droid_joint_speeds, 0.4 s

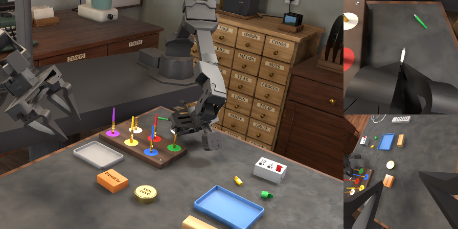R joints 20 9 98 29 40 147, 514 -234 201, 42 49 -77, 62 -77 -15, 66. L joints 32 48 70 17 94 20, 391 194 12, -58 1 -81, 12 99 -8, 3. Camera 1185 -601 597, -65 63 -42, 65 75 10

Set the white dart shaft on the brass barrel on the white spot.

[0.00, 0.00, 0.00, 0.00, 0.00, 0.00, 0.00, 0.00, -0.04, 0.00, -0.01, 0.05, 0.00, 1.00]
